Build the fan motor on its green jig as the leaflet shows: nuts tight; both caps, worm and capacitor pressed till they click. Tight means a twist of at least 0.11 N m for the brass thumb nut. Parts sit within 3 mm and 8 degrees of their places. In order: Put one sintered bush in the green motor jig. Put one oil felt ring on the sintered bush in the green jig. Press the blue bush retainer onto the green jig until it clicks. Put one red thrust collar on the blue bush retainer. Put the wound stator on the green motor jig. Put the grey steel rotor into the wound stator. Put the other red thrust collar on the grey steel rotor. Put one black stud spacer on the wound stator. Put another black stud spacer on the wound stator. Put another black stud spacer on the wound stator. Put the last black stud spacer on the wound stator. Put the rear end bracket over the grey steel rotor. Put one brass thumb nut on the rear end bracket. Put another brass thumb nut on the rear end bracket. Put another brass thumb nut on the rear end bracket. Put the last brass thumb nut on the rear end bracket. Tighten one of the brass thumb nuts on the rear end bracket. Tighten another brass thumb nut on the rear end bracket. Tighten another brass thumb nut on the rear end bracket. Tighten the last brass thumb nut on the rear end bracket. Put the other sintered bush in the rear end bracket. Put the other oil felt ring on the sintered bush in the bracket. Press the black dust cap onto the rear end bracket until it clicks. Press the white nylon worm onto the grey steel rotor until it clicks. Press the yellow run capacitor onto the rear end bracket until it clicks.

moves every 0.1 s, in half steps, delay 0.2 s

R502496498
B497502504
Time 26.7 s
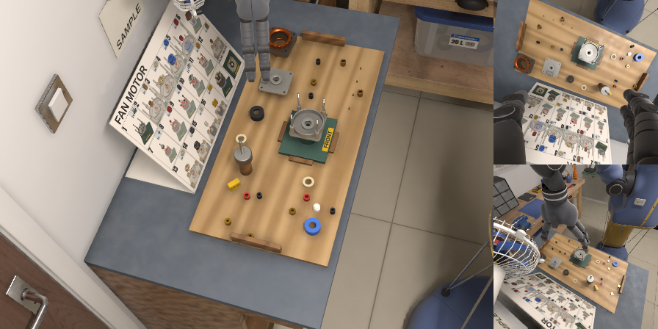C560 R483750462499600500501500400152t500408677i515590678m485590678e591647492

R504498497 B488507514
B476513527
B464518539
B455523549
B449527557
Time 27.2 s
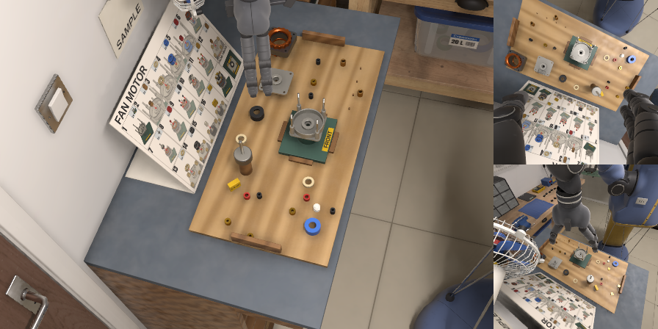C560 R485750445500600500508500400152t500408677i515590678m485590678e591647483

B445528561
R498500500 B444528561
B446527559
B452525553
B460521544
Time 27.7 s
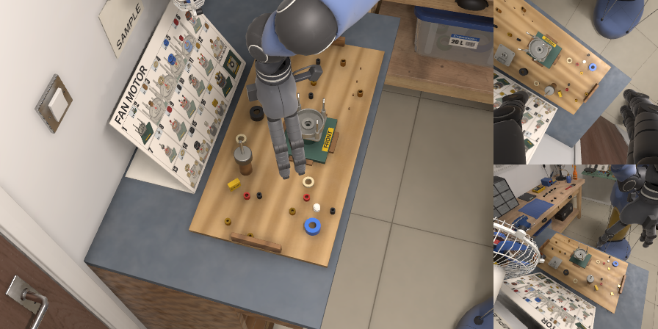C560 R497749395500600500529500404152t500408677i515590678m485590678e592647455

B471515532
B483509519
hold
hold
hold
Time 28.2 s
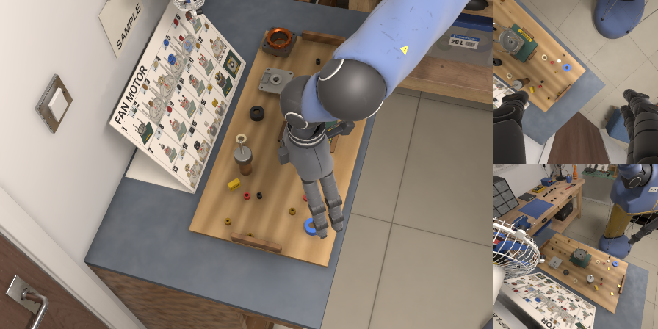C560 R506750373500600500538500408152t500408677i515590678m485590678e594647441

hold
hold
hold
hold
hold
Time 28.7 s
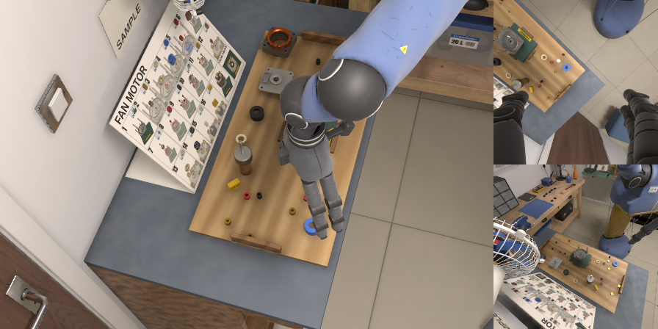C560 R506749373499600500538500408152t500408677i515590678m485590678e594647442

R506498523500504500500
R511498551500508500500
R516498580500514500500
R515498601500518500500
R518500615502520500500
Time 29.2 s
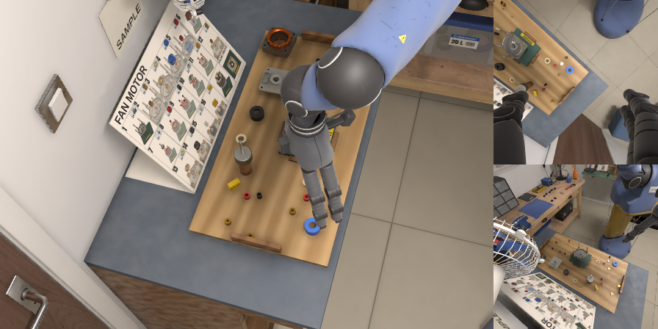C560 R508750383500600499533500406152t500408677i515590678m485590678e598649449

R518500619502518500500e553504546
R518500619502520500500e557496537
R518498619502520500500
R519500621504520499500e549498528
R517502621504520499500e550490518
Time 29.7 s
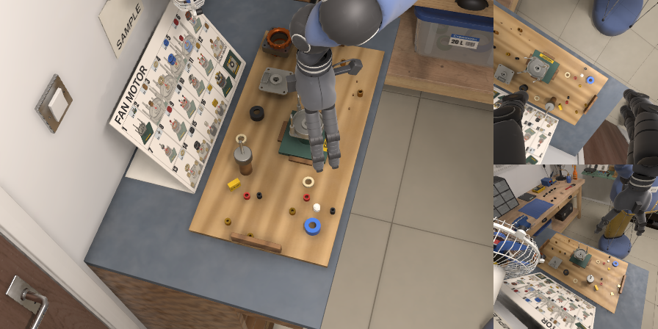C560 R512751414500600499516499401152t500408677i515590678m485590678e612652463

R517498611504520499500e542496519
R517498597502516500500e529510525
R513502575502512500500
R510508555504510499500
R505512532
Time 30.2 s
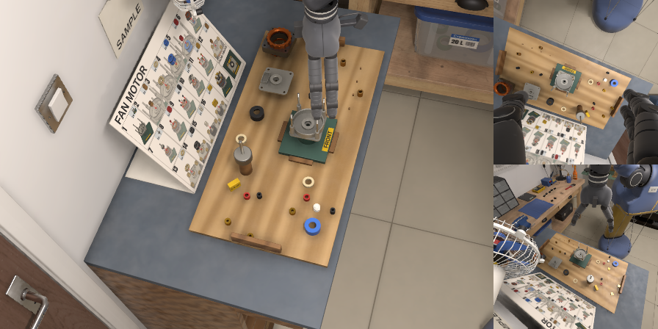C560 R516752442500600498500498400152t500408677i515590678m485590678e624653470

R505514515502502502500
R505508505
R505502503
hold
hold
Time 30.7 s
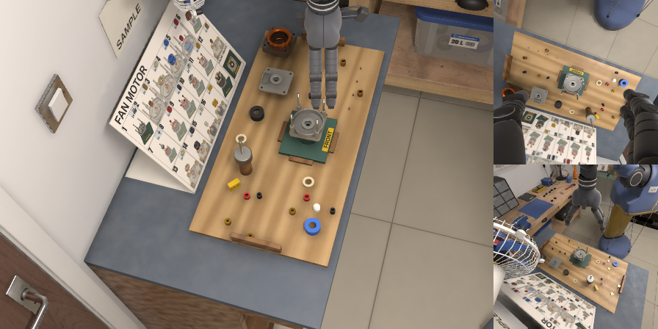C560 R517755447500600500497500400152t500408677i515590678m485590678e625655472

hold
hold
R506494497
R508494497500502500500
R506494497
hold
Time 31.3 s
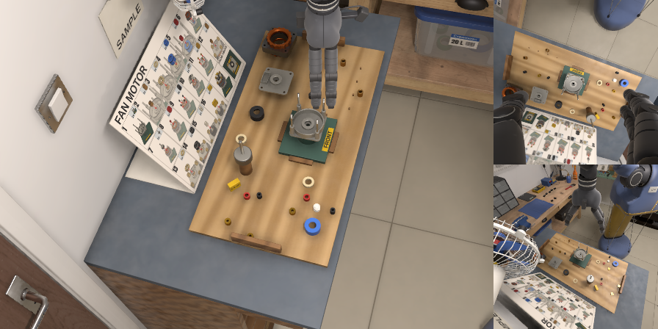C560 R517755447500600500497500400152t500408677i515590678m485590678e625655472

hold
R506508509500502500500t500501500i500499500m500499500
R510520523500504500500t500510500i500490500m500490500e500514514
R515534538500508500500t500512500i500488500m500488500e509502507
R516542548500510500500t500511499i500489499m500489499e514502508
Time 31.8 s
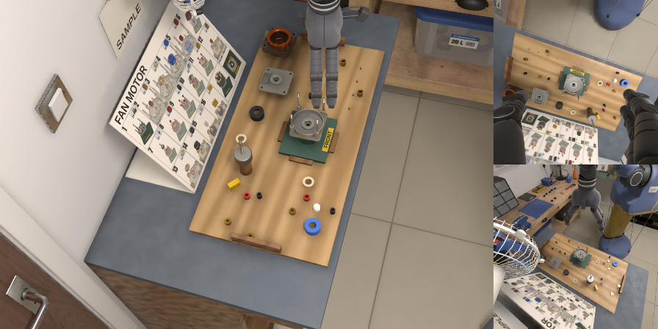C560 R518757449500600500495500400152t500412677i515587679m485587679e626656474

R520550557500512500500t500508499i500490499m500490499e512520524
R521556563500512502500t500507500i500489500m500489500
R523560565502512502500t500506500i500488500m500488500
R523560565502514500500t500506500i500488500m500488500
R521560563502514500500t500507500i500488500m500488500
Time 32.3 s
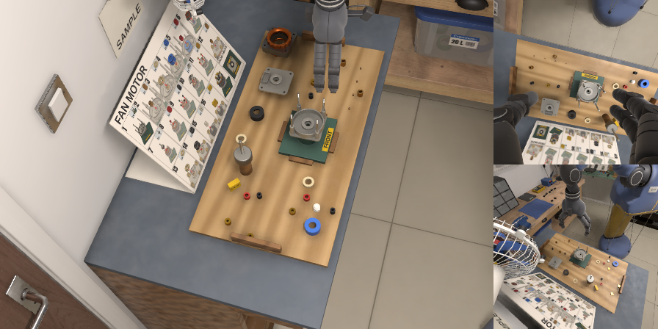C560 R522772465500600499485499401118t500427677i515567678m485567678e631661480

R521560563500514500500t500508500i500488500m500488500
R521560563502512502500t500508500i500488500m500488500
R521560563502512502500t500509500i500488500m500488500
R521560563502512500500t500509500i500488500m500488500
R521562561502512500500t500510500i500488500m500488500
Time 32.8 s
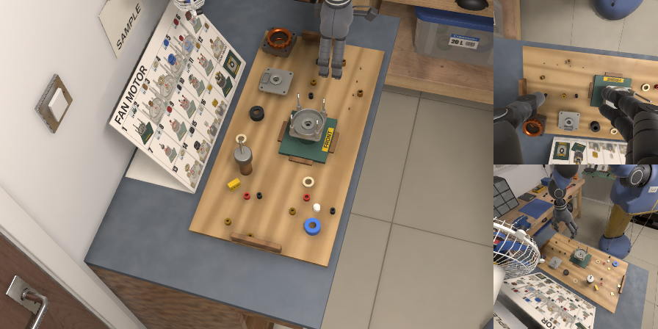C560 R528789482500600499473500404088t500439677i515549678m485549678e634671489

R521562561502514502500t500510500i500488500m500488500
R521562561502514502500t500511500i500488500m500488500
R520558557500512500500t500512500i500488500m500488500
R519554553502510500500t500512500i500488500m500488500
R515546542502508502500t500512500i500495500m500495500
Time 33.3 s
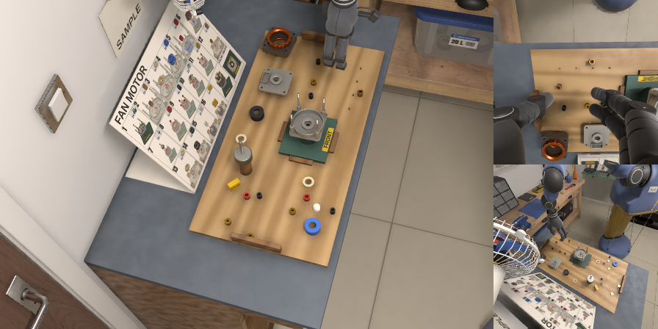C560 R532806499500600499461499408054t500455677i515531678m485531678e636680496

R511536531502506502500t500512500i500495500m500495500
R510528521502504502500t500512500i500496500m500496500
R506524513500504500500t500501500i500499500m500499500
R505520507t500506498i500493498m500493498
R505516505t500504500i500499500m500499500
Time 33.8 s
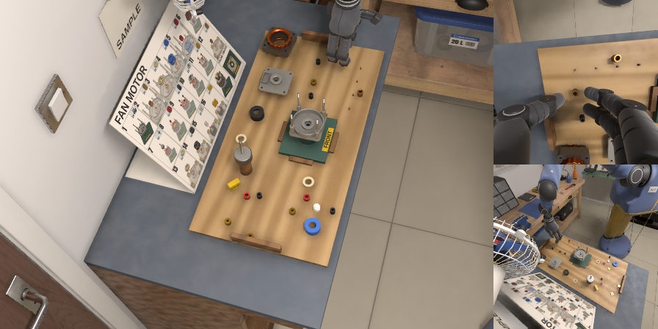C560 R535817507500600500456500410029t500471677i515522678m485522678e636685498

hold
Rt500503501
R502496498t500505498i500496499m500496499
Rt500502500i500501500m500501500
hold
